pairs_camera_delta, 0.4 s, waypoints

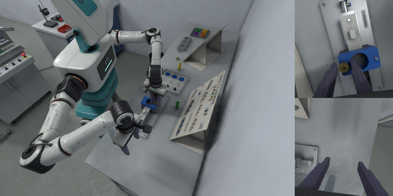R -70 208 692, 4 63 78, -47 70 -54, 72. L 51 30 962, 4 63 78, -83 -41 37, 35. Base. Camera 872, -4 -63 -77

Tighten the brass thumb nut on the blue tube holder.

R: position x=+0 y=-1 z=+0 rotation rx=-0.4 ry=+0.4 rz=-0.1 | L: position x=+0 y=+0 z=-1 rotation rx=-2.5 ry=-34.5 rz=-42.5 | base forward=+0 left=+0 turn_left=+0.0
